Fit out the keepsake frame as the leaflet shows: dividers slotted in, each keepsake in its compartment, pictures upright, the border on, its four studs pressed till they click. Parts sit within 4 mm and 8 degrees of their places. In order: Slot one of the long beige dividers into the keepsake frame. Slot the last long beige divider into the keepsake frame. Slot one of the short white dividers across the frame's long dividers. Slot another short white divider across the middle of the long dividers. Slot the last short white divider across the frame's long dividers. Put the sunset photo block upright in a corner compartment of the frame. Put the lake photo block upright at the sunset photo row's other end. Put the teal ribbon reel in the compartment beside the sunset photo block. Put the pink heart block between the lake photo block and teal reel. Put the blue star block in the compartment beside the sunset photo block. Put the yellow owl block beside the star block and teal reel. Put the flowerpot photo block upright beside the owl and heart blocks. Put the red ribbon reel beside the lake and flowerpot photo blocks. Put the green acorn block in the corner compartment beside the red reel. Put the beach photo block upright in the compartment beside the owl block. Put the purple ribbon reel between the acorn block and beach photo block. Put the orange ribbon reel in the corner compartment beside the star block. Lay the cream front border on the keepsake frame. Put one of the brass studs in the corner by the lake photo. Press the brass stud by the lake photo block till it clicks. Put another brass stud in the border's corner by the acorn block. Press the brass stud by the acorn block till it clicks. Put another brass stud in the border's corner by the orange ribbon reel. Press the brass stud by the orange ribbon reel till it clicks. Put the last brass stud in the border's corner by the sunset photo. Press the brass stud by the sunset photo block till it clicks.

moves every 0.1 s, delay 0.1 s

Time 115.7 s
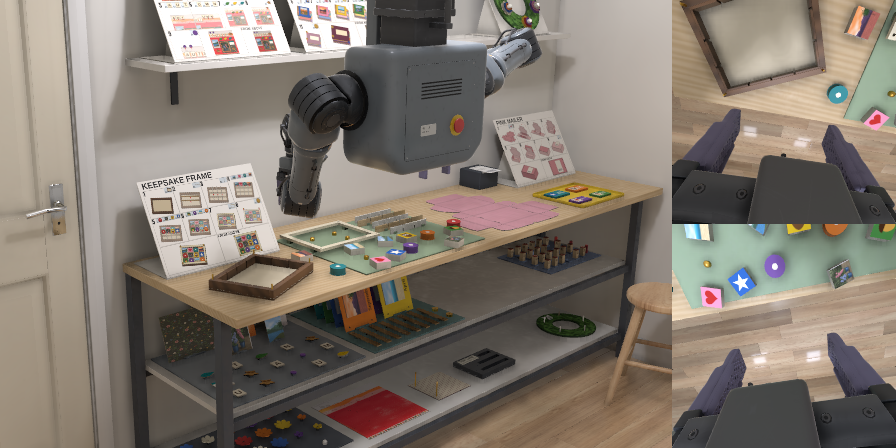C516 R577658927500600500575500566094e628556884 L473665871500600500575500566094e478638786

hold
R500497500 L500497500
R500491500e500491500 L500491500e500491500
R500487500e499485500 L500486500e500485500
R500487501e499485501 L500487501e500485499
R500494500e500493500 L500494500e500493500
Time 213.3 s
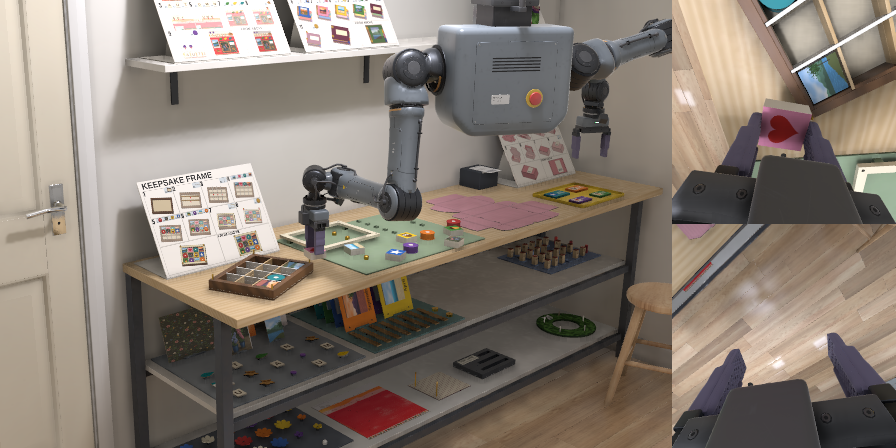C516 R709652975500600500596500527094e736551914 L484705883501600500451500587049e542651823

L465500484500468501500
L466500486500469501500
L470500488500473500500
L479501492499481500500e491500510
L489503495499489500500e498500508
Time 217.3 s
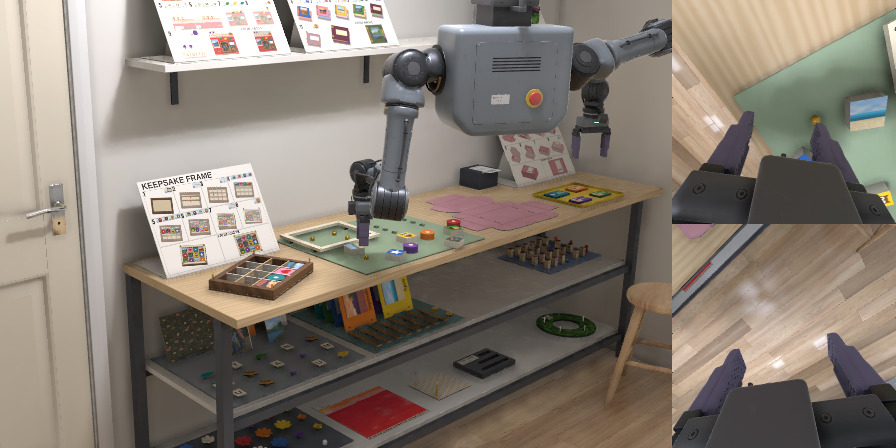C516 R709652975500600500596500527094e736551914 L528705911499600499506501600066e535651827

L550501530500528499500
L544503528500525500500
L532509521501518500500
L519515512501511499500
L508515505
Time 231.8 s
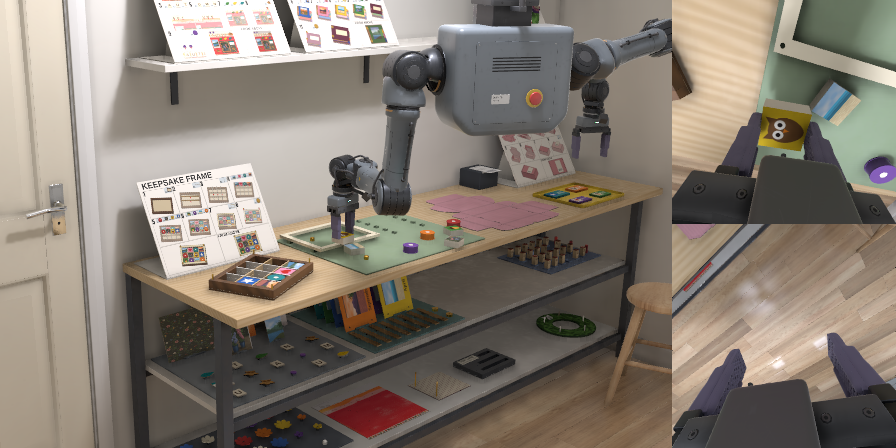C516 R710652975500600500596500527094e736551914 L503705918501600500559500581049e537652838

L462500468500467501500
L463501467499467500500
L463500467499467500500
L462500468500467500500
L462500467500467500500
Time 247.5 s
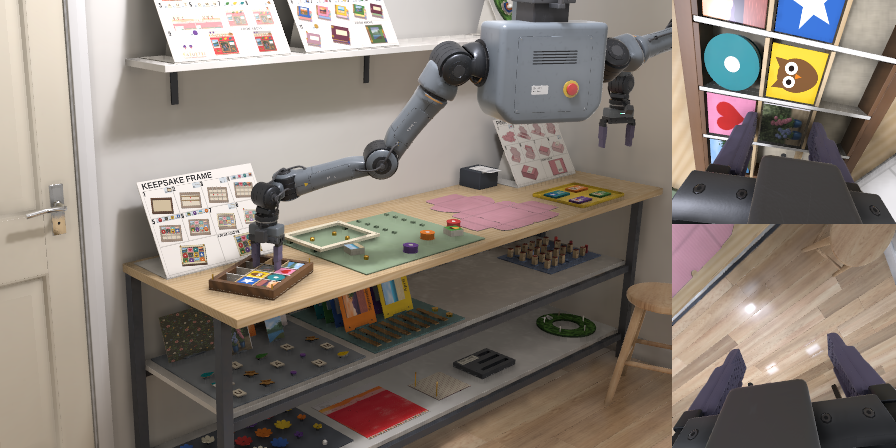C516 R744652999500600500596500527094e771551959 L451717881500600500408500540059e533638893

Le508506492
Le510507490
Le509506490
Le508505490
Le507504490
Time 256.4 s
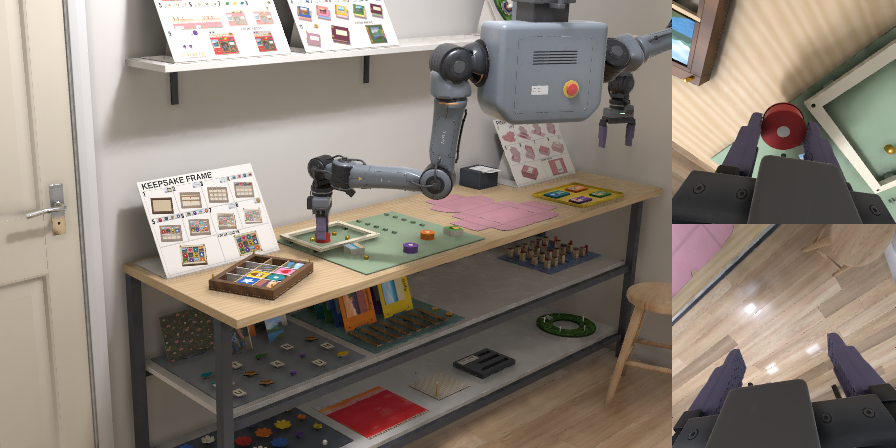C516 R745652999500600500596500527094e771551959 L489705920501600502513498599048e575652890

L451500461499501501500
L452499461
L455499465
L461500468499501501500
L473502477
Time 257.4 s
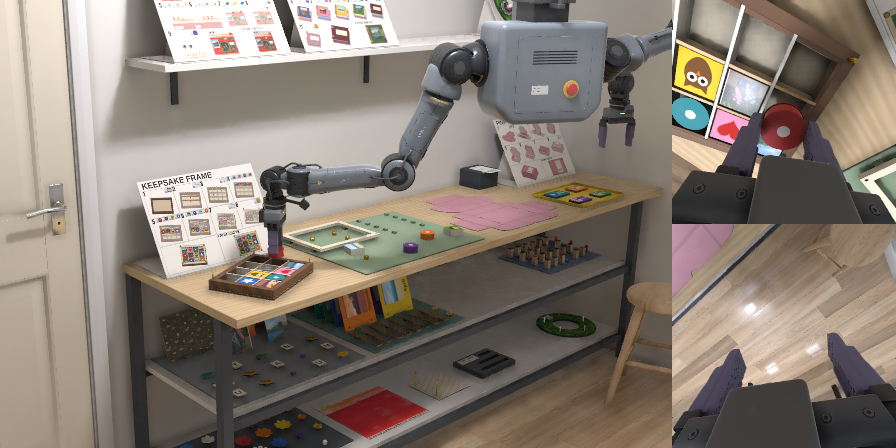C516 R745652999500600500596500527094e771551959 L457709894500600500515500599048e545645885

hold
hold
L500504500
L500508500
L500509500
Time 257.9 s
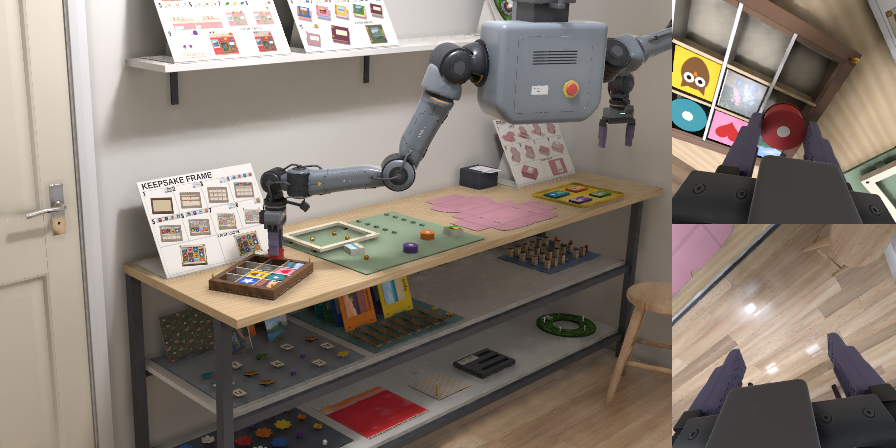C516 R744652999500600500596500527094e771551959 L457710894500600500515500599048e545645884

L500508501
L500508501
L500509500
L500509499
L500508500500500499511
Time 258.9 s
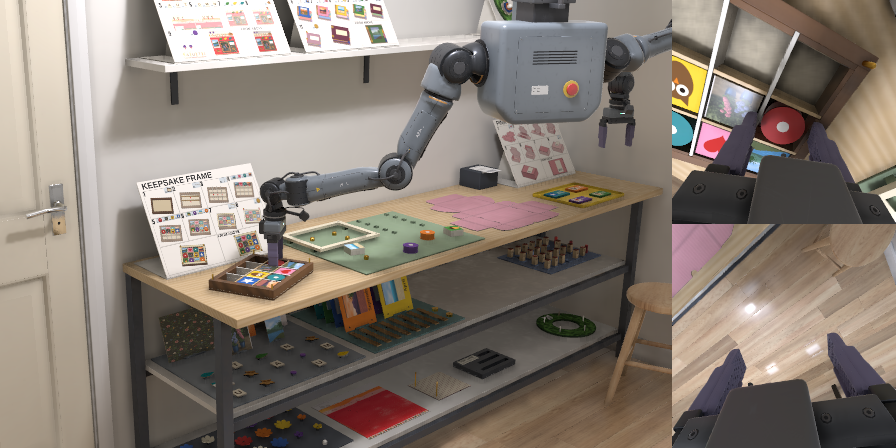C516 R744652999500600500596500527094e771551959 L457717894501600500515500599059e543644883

hold
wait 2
L500492500500500500506
L501482500
L505475503500501501500
L512473508500503500500
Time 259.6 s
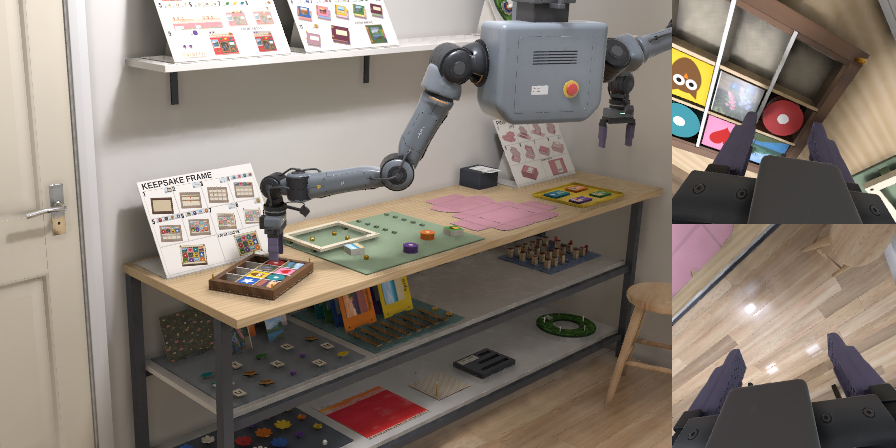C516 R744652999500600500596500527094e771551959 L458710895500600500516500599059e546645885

L526483517500505500500
L539494526500508500500
L550500532499510499500
L553501535500511499500
L554501536500511500500
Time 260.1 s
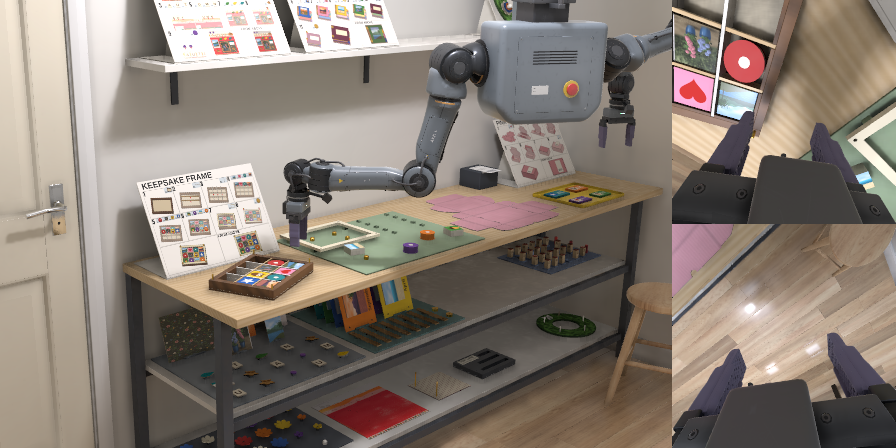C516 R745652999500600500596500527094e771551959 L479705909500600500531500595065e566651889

L555501536500511500500
L555501535500511499500e538502500
L554500536500511499500
L553500536500510500500
L554501536501511499500
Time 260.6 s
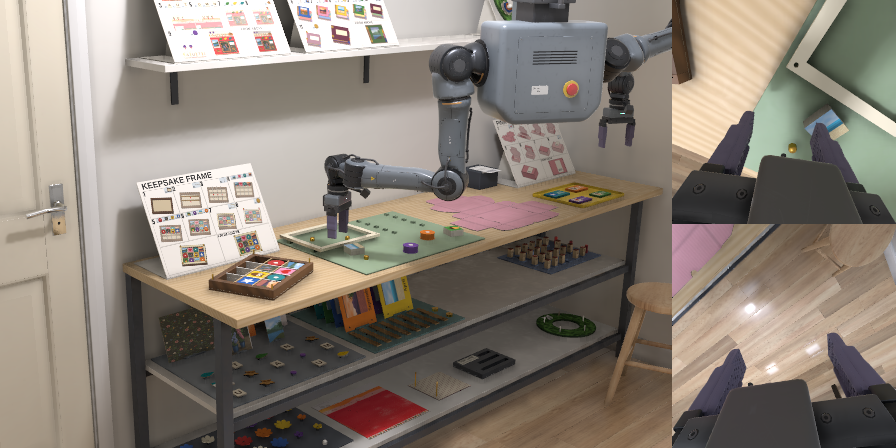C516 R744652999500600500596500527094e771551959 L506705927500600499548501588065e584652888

L554501535501511499500
L554500536500511500500
L554501536500511500500
L554501536500511499500
L554501536500510499500
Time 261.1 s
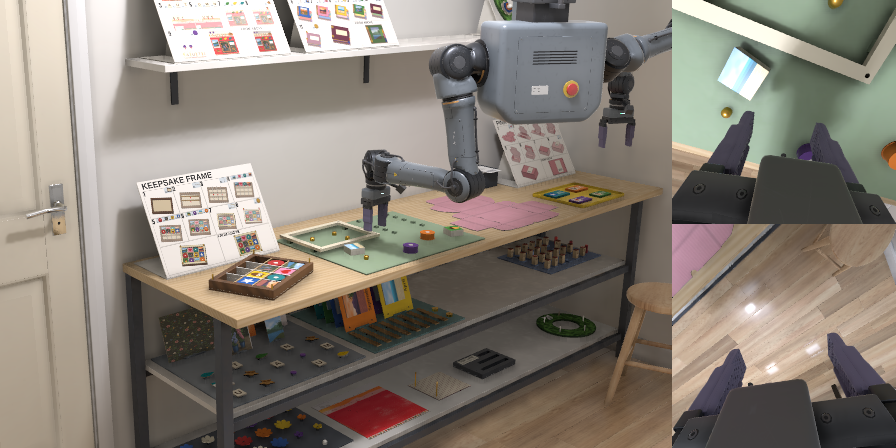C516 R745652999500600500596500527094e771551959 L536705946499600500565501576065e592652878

L554501536501510499500
L554501536501511499500
L554501536500511500500
L553500536500511500500
L553500536500511499500
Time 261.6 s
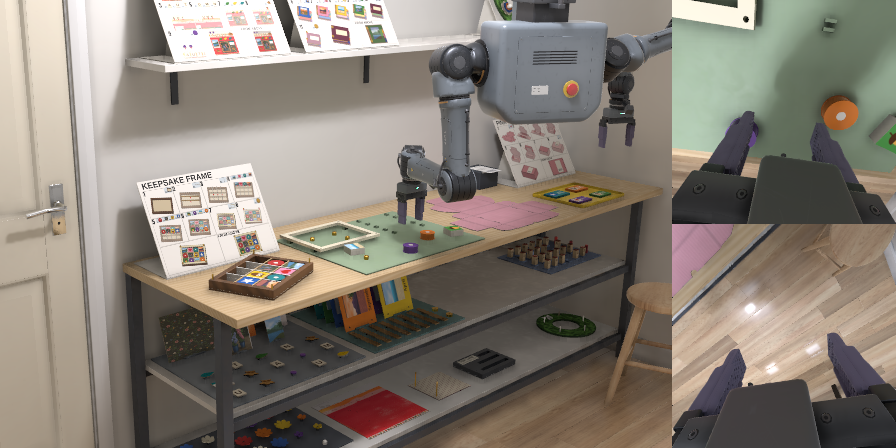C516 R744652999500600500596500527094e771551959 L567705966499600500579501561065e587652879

L554501536500511499500
L554501536500511500500
L551501534501510500500
L545503531501509499500
L533510522500507499500
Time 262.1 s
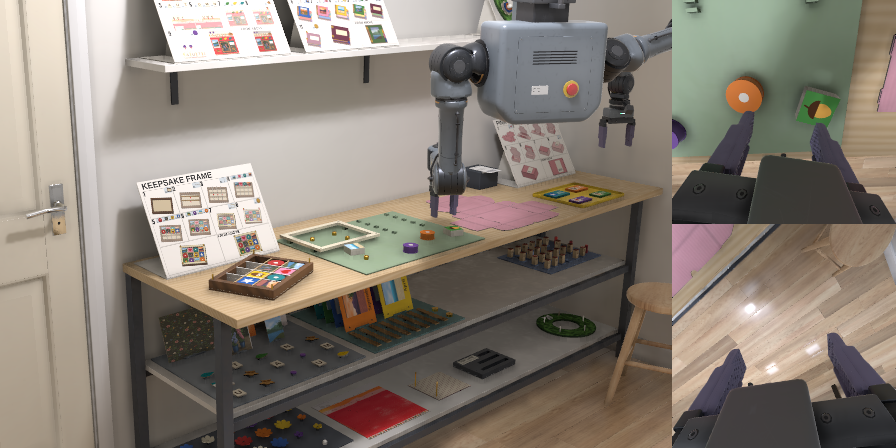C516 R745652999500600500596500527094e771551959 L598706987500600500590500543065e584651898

L521516514500504500500
L509516506500502500500
L501512501
L499506500
hold
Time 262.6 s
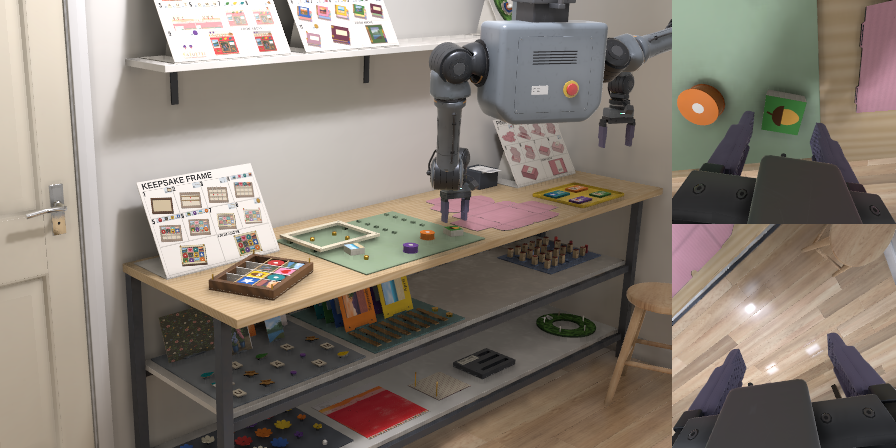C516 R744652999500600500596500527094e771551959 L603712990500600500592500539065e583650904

hold
L500505500
L500511500
L500514500e493499505
L499515500500500500460
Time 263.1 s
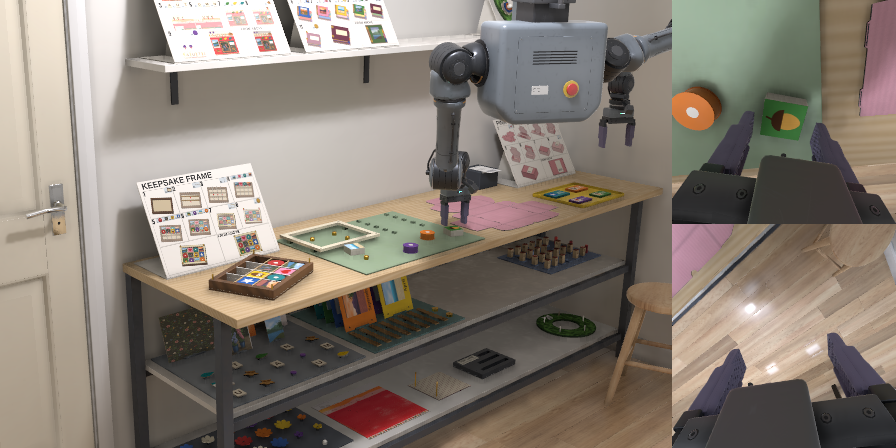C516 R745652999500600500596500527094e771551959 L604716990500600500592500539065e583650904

L499511500500500500460
L500506499500500500460
hold
hold
L500500501500500500460
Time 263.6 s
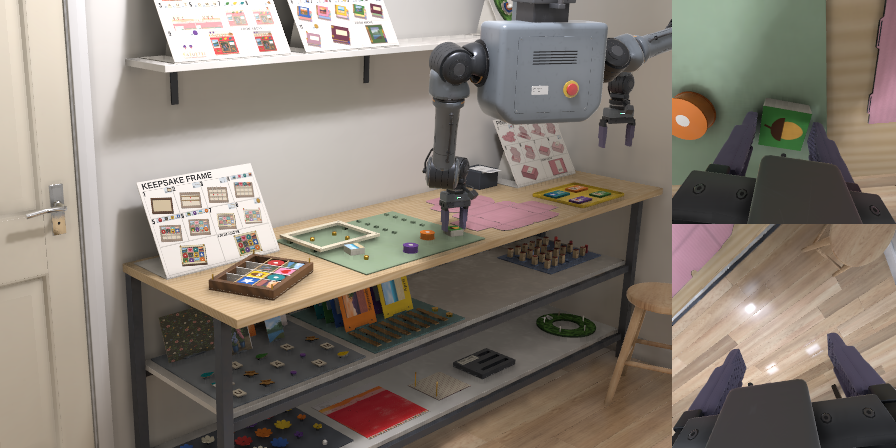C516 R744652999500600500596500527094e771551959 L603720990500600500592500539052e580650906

L500500500500500500490
L500500500500500500490
L500500500500500500490
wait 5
L500492500
L500482500
L497472498500499500500
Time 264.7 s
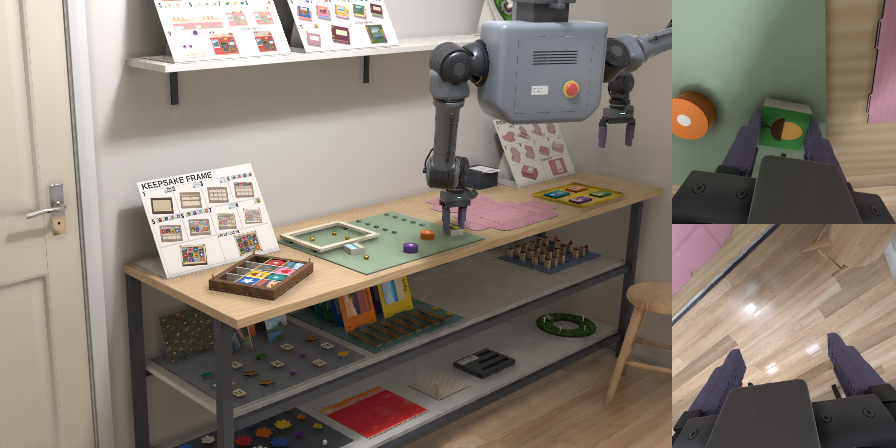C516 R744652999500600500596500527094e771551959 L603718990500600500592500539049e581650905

L491467495500496500500
L478476487500491500500
L465489480500486500500
L453497473499481500500
L447499470499477500500
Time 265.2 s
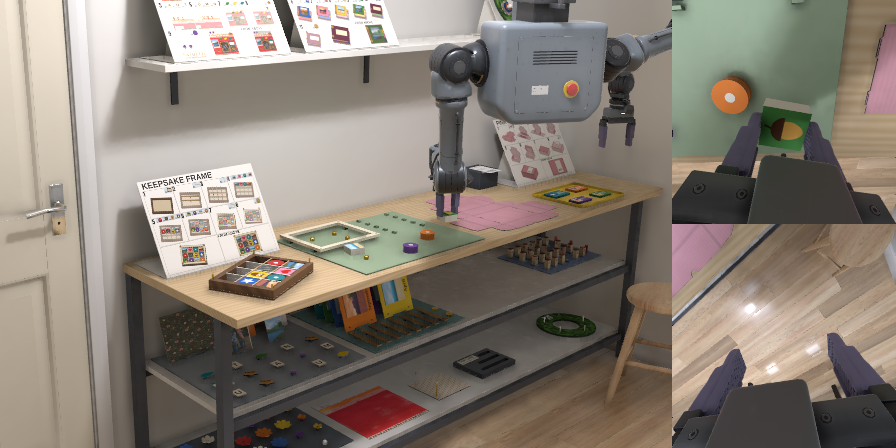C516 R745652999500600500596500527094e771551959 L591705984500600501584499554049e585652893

L445500468500476501500
L444501468500476501500
L444501468500477501500
L444500469500477500500
L444500468499477500500
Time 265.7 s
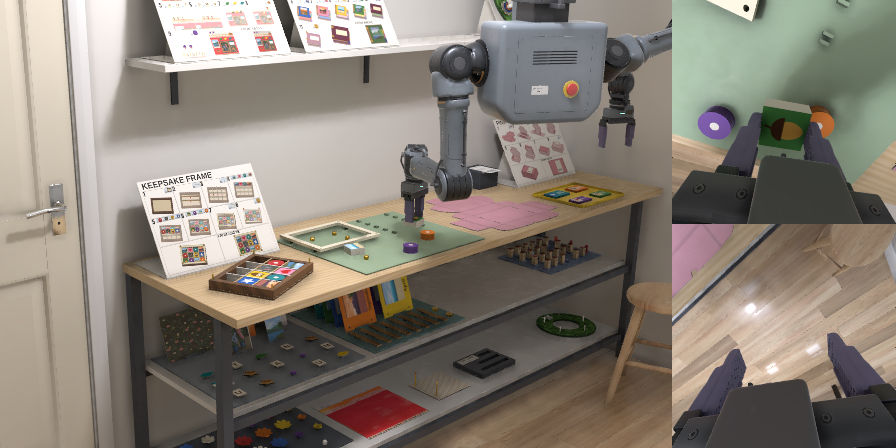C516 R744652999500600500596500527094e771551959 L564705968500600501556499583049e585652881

L445500468499477501500
L444500469500477501500
L444500469500477500500
L445500469500476500500
L445500470499476501500
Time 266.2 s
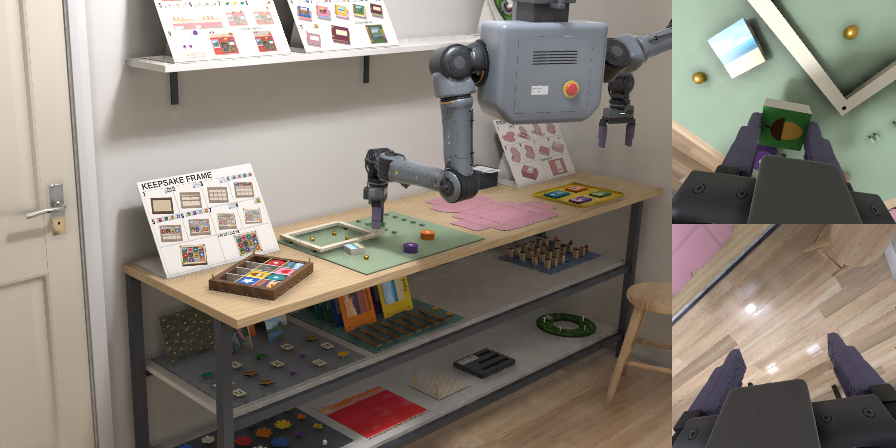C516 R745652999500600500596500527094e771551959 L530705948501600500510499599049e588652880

L444500469499477501500
L444500469500477501500
L444500470500477500500
L444500470499477500500
L443499469499477501500
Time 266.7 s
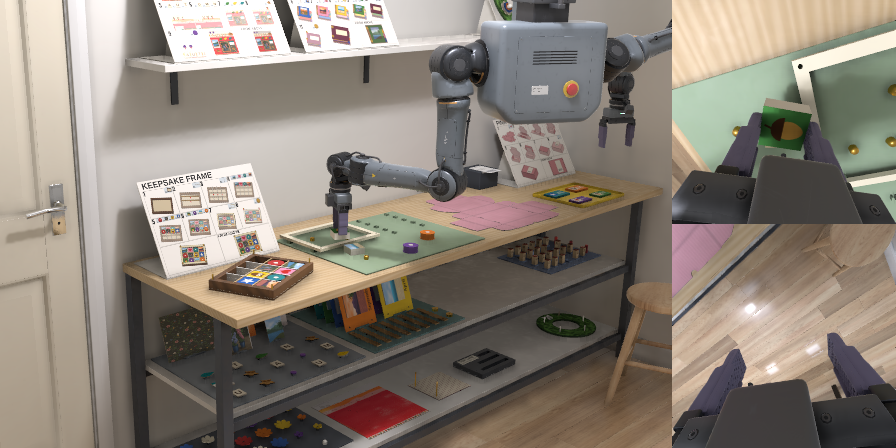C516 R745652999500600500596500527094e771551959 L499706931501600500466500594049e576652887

L444499469500476501500
L444500469500476500500
L444500470500477500500
L443499469500477501500
L445499469500477501500
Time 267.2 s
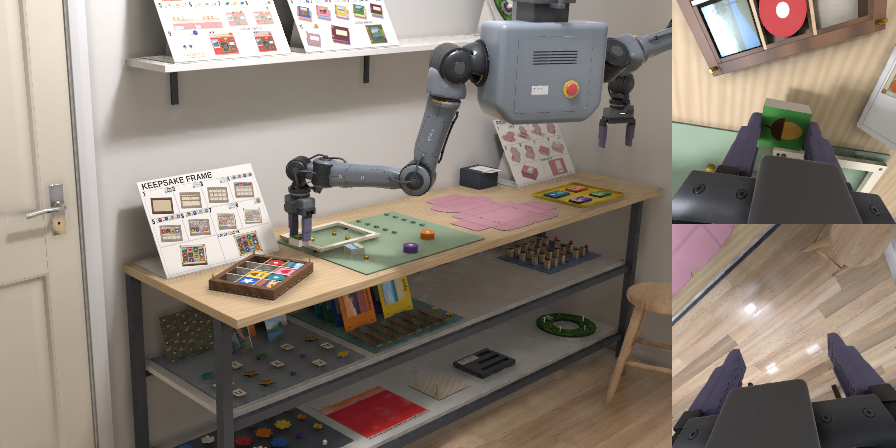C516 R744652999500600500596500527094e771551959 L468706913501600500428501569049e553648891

L448499472499479501500
L454499475499481501500
L468501483500487501500e469482496
L482504491500493500500e482488496
L493507496500497500500
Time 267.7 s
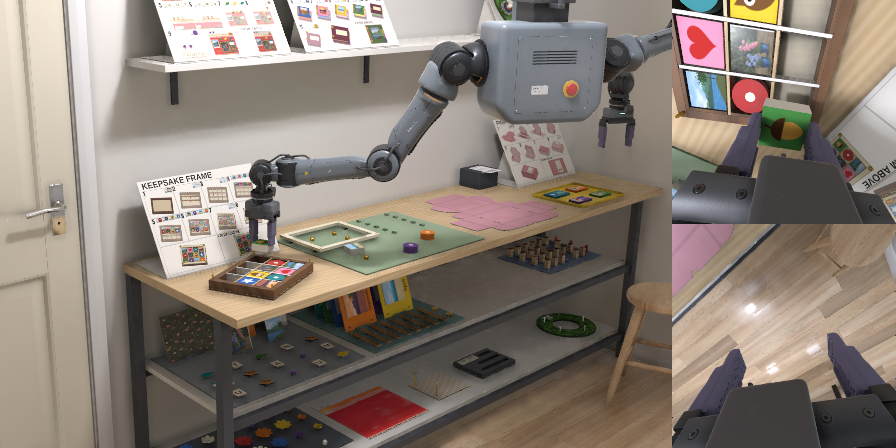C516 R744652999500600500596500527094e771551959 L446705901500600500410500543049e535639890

L498508500
L500505501
hold
hold
L500505501
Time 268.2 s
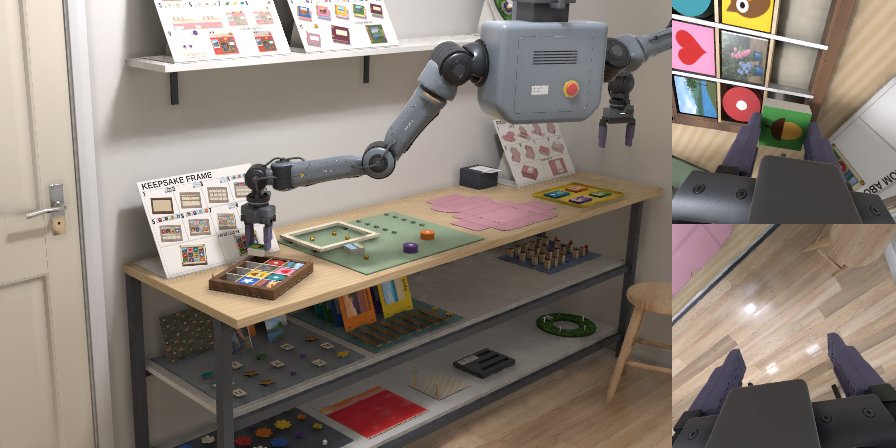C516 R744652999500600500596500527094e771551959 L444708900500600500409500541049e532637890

L500509501500500501500
L500510501
L501510500
L500509500
L499508500
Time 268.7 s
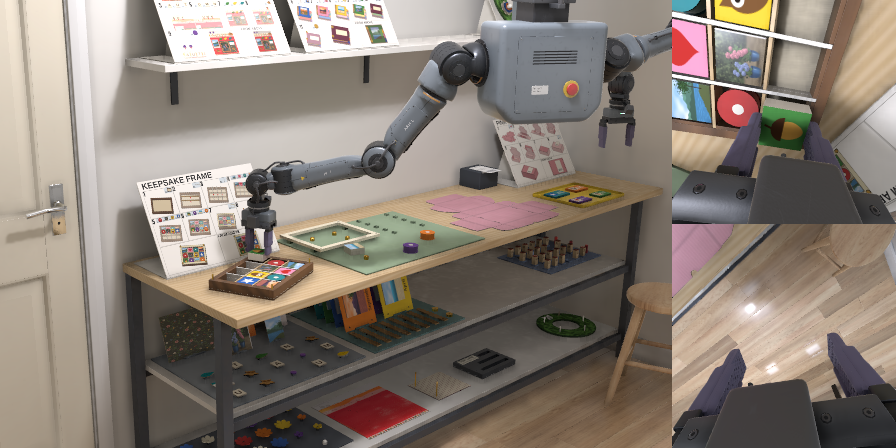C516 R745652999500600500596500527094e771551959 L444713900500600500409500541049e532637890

L499509500
L500508500500500500510
L500505500
L500503500
hold
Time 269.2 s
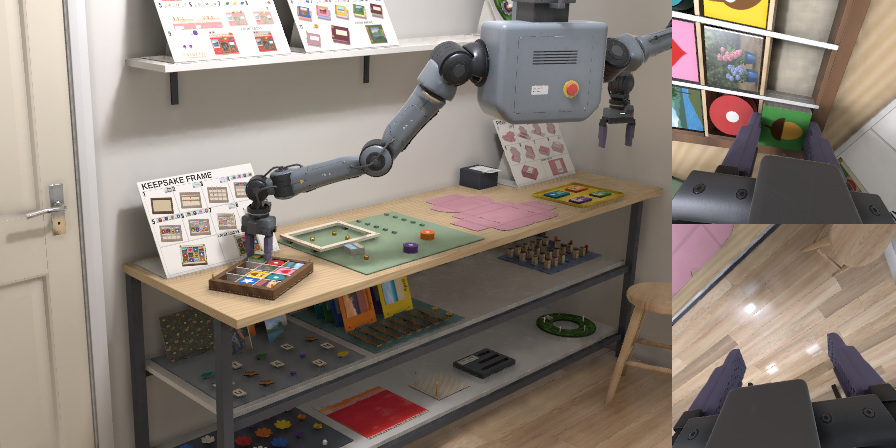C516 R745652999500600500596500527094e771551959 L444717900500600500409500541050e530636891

hold
hold
L500492500
L501483500500500500507
L503476501500503500500
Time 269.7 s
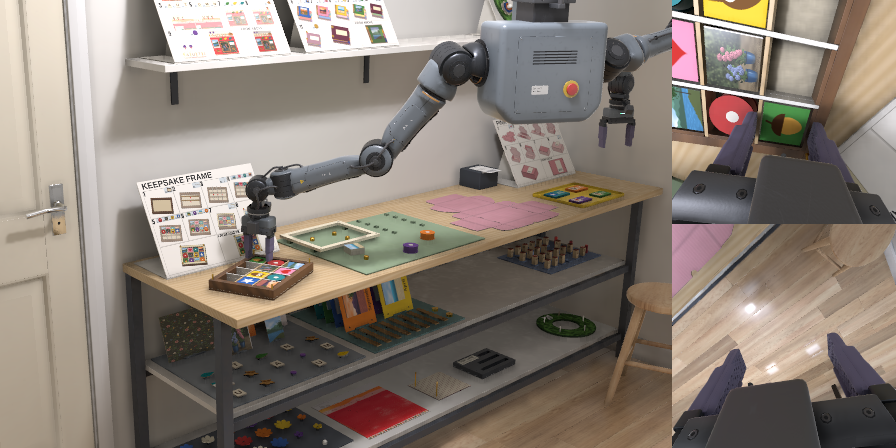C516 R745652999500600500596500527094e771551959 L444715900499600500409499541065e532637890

L507474503500507500500
L516482508500514500500
L525493513499521499500
L533499517499528499500
L535500519500531500500
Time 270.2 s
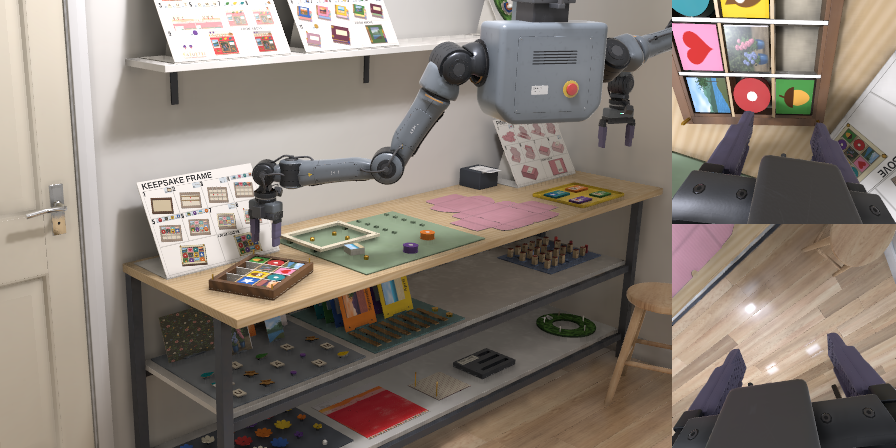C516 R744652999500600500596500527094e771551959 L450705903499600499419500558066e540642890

L536501518500532500500
L536501519500533499500
L536501519500533499500
L536500519500532499500
L537501518500532499500
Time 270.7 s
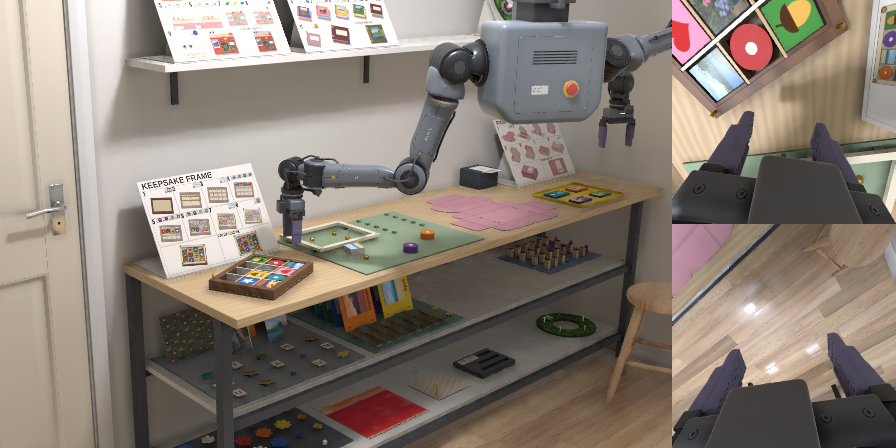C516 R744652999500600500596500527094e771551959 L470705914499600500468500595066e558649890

L537501519500533499500
L536500519500533499500
L536500519501532500500
L536500519501532500500
L537501519500532499500
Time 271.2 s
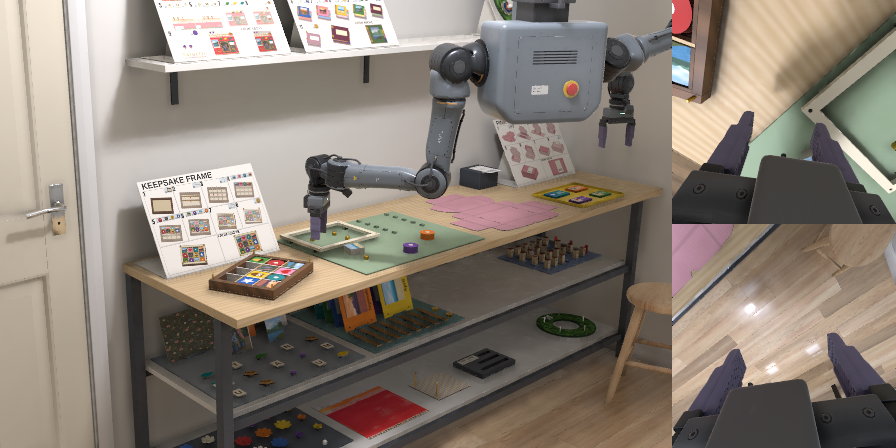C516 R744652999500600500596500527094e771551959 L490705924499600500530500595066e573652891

L536501519499532499500e520500504
L535500519500532500500
L533501518500530500500
L530504515500526499500
L521510511500519499500
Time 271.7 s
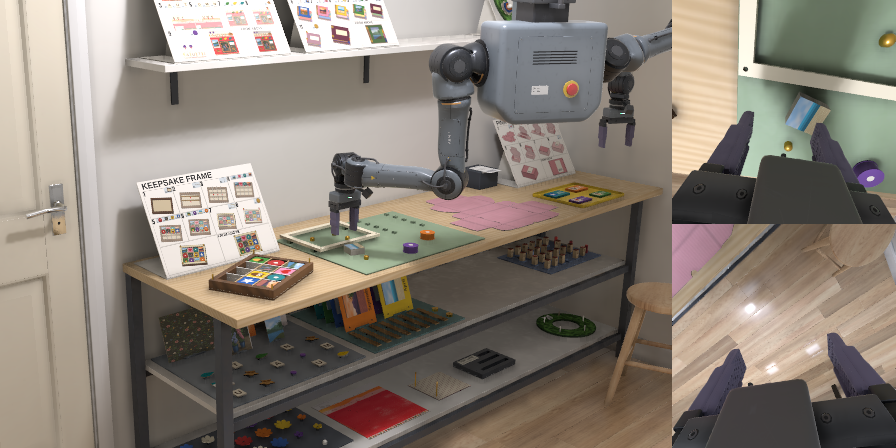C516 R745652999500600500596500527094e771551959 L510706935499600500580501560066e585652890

L512515507500511499500
L505515502500505500500
L501511501
L500506500
L500502500
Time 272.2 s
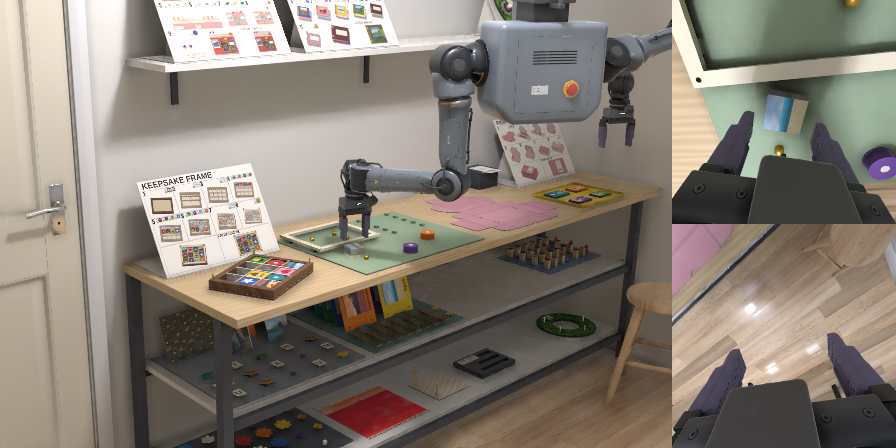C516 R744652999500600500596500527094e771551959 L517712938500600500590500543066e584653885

hold
hold
L500504500
L500510500
L500514500
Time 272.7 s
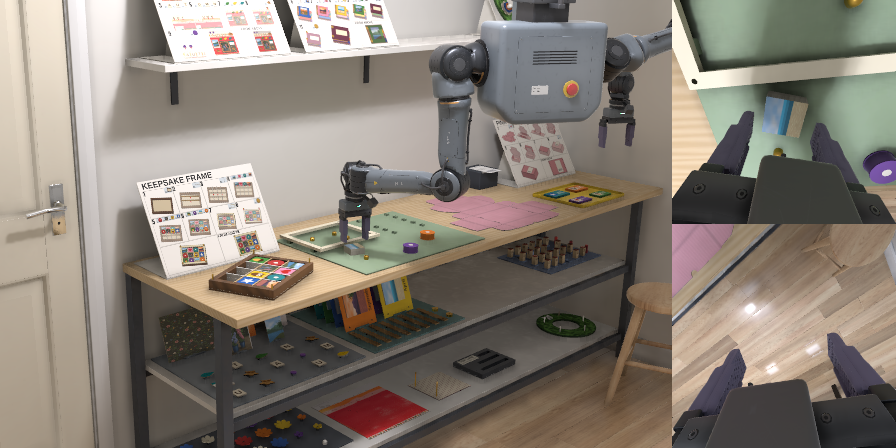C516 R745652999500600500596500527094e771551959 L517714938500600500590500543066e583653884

L500514500500500499460
L500511500500500499460
L500506501500500500460
hold
L500500500501500500460
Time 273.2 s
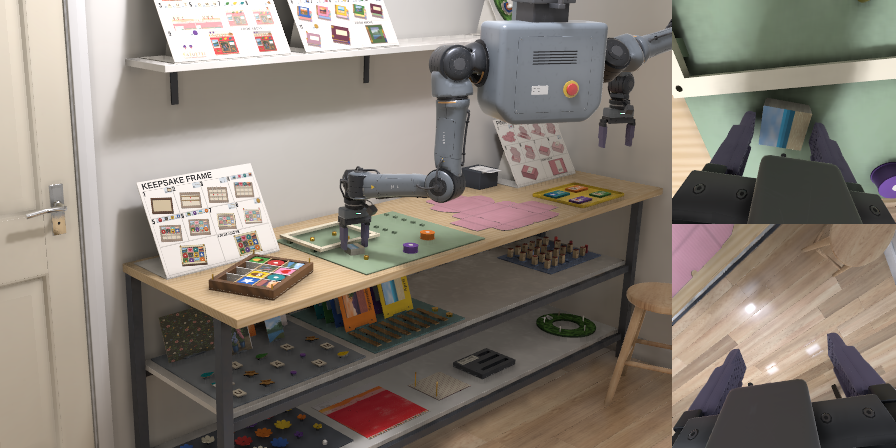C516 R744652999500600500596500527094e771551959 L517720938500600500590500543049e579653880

L500500500501500500460
L500500500500500500490
L500500500500500500490
L500500500500500500490
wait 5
L500492500
L500482500
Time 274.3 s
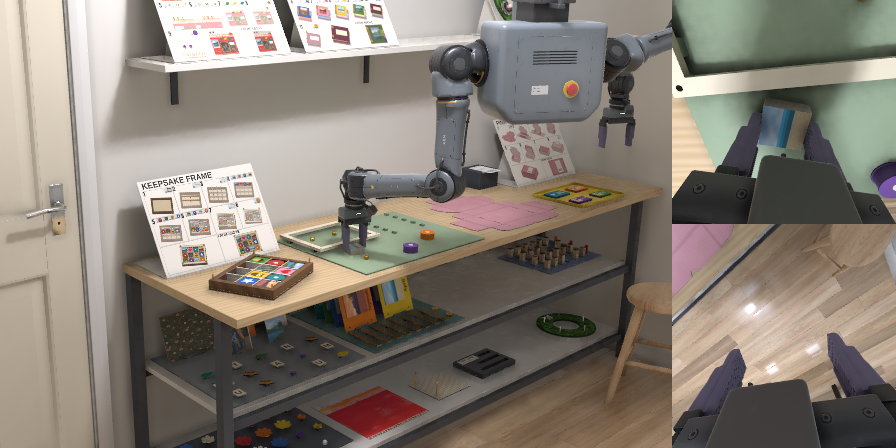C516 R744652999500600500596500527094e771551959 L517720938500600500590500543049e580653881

L499472500500498500500
L496468498499495500500
L490476493499488500500
L484488488500481500500
L478496483500474500500
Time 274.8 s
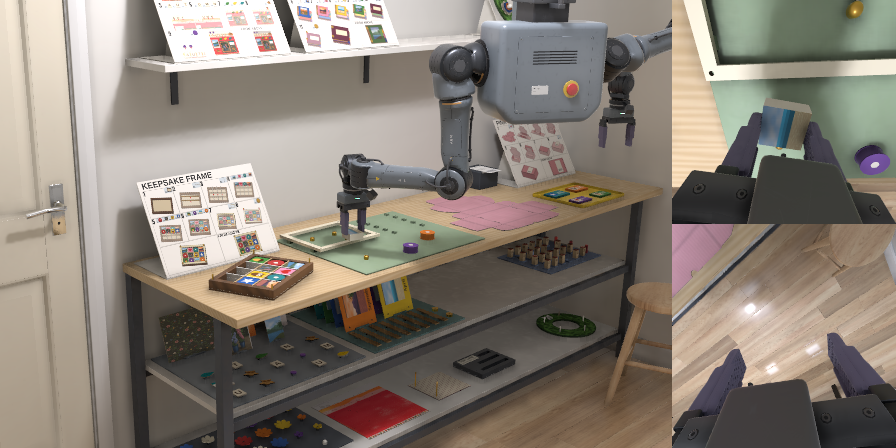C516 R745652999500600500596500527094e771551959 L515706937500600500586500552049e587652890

L474499481500469500500
L472500481500467500500
L472500481500466500500
L472499481499467501500
L473500481499467501500
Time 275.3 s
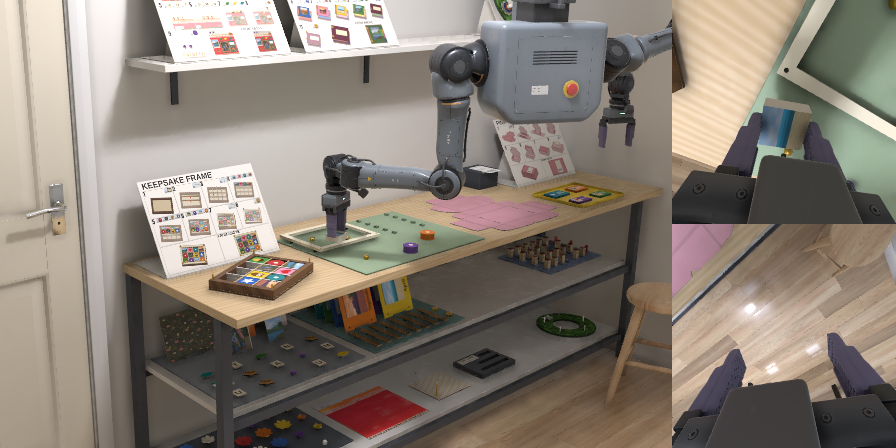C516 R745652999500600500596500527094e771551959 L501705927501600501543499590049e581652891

L473500480500467500500
L473499481500467500500
L473499481500468501500
L473500480500468501500
L473500480500467500500
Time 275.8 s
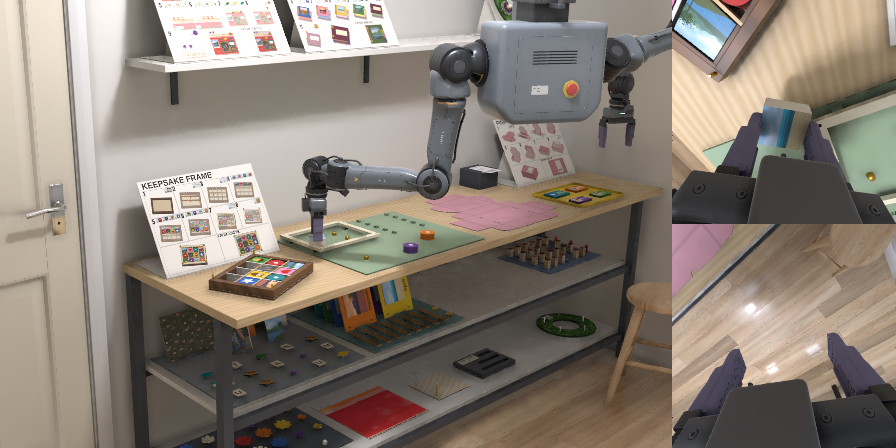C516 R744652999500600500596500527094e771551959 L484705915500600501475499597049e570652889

L472499481500467500500
L472499481500467501500
L474500481499468501500
L476500482499470500500
L477500484500473500500
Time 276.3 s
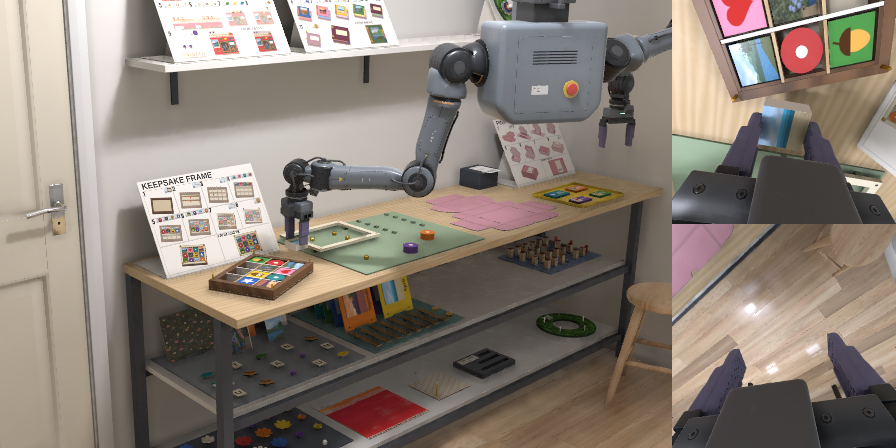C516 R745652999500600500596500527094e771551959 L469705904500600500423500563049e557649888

L483500489500480500500
L490500493500488500500
L496500497500495501500
hold
hold
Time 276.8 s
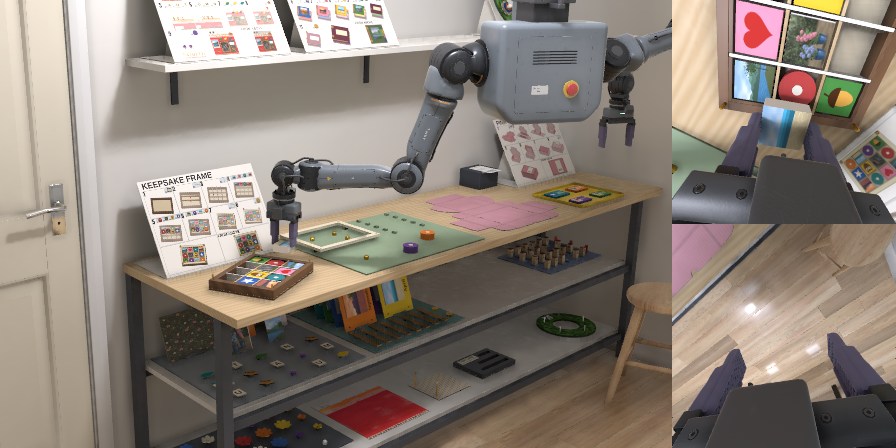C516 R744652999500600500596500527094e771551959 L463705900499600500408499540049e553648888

hold
B499501500
B496508500
B491521500
B485534500
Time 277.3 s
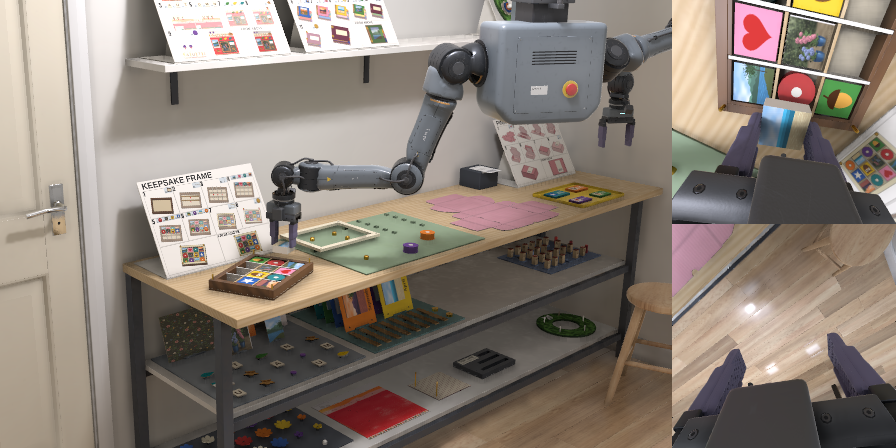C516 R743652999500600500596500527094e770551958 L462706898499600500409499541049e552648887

B479544499
B477549499
B477550499
B478546500
B482538500
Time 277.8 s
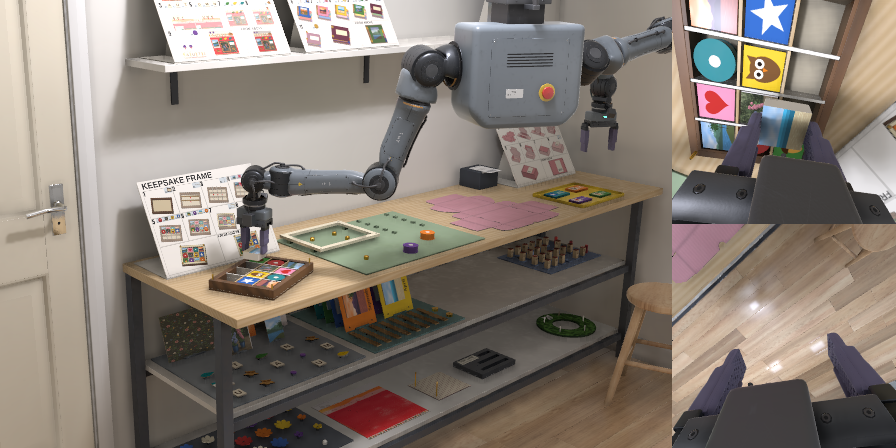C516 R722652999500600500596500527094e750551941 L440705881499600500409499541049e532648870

B488526500
B495511500
hold
hold
hold
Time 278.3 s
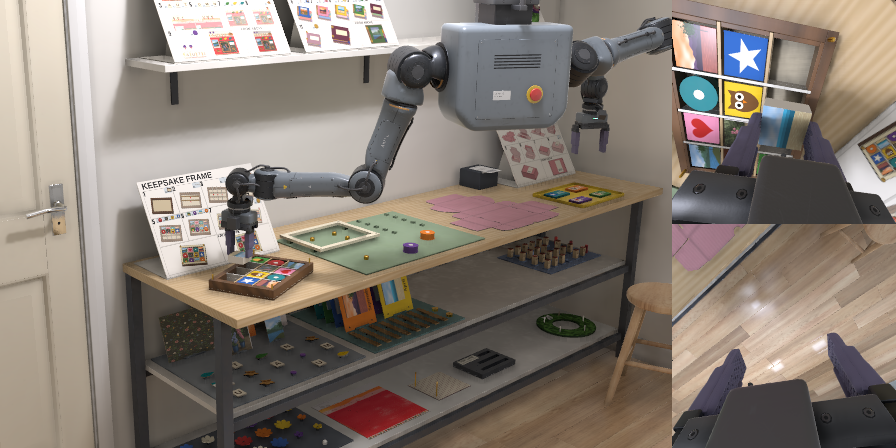C516 R715652994500600500596500527094e740551933 L433706874499600500409499541049e523648862

hold
hold
hold
L499507499
L499514498500499499500
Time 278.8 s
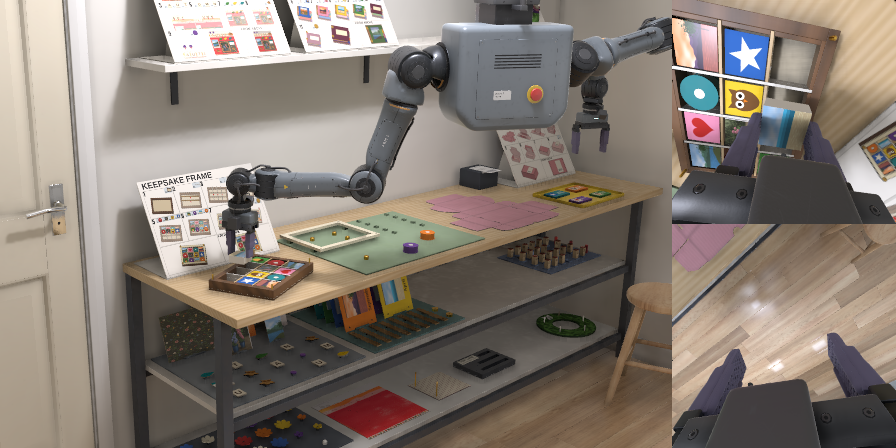C516 R714652994500600500596500527094e741551933 L432706874499600500409499541049e523648862

L500516499
L500515500
L500513500
L500510500
L499508500
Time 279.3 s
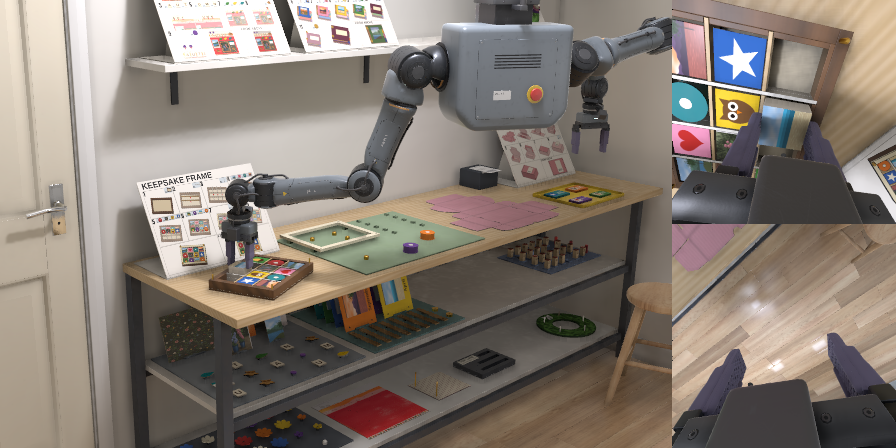C516 R714652994500600500596500527094e740551933 L432714873500600500408500540049e521648863

L500508500500500500510
L500506500
L500504500
hold
hold
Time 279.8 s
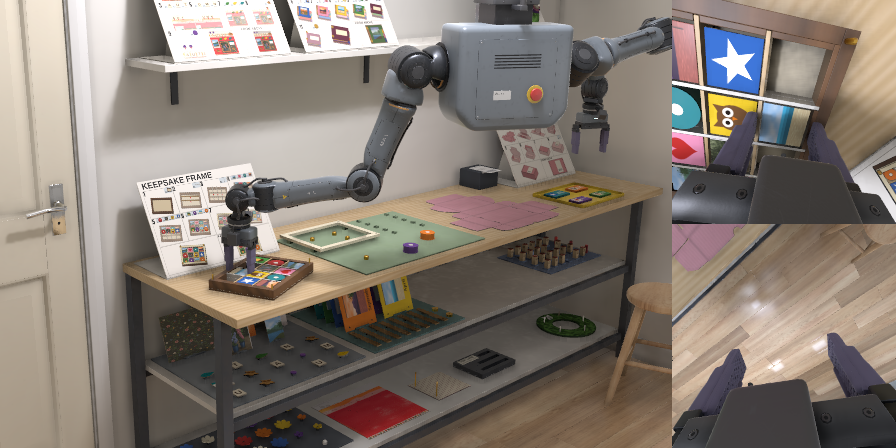C516 R714652994500600500596500527094e740551933 L432717873500600500408500540059e521647863

hold
hold
hold
L501500501
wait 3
L500491500500500500507
L501482500
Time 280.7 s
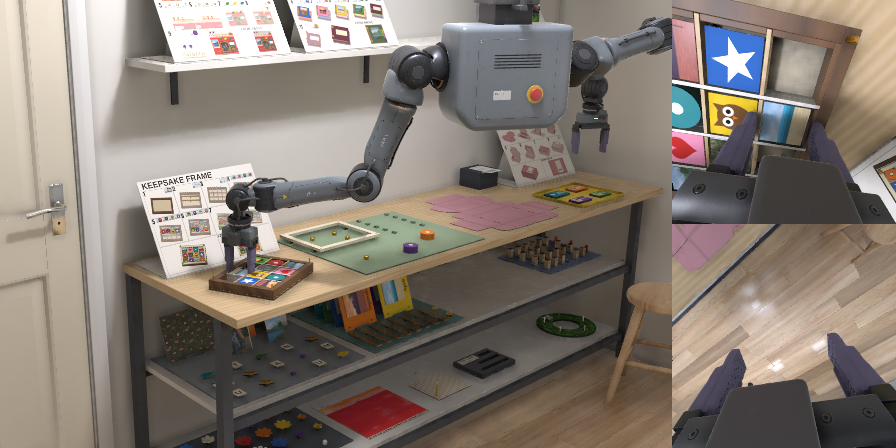C516 R714652994500600500596500527094e740551933 L432716874500600500408500540059e521648863

L505475503500502500500
L513473507500504499500
L528482515500507499500
L542494522500511500500
L553501527500514500500
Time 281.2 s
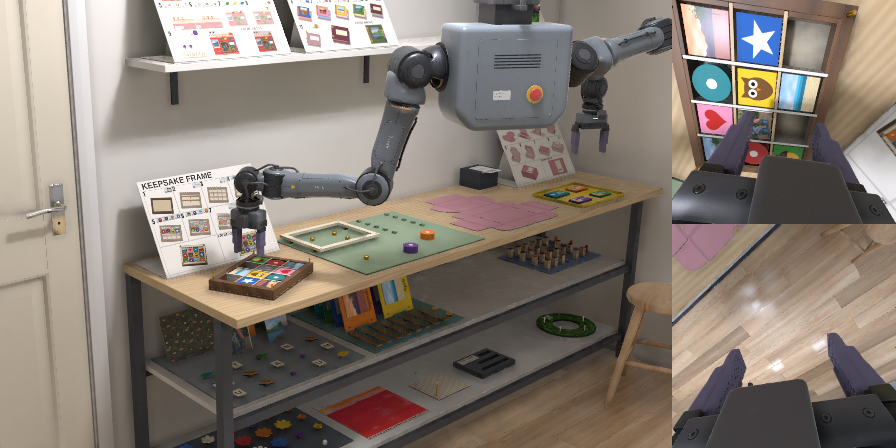C516 R714653994500600500596500527094e740551933 L441705878500600500412500547066e528650862

L556501530500515500500
L557500531500516499500
L558501530500516499500
L558501530500515499500
L557501531500515500500
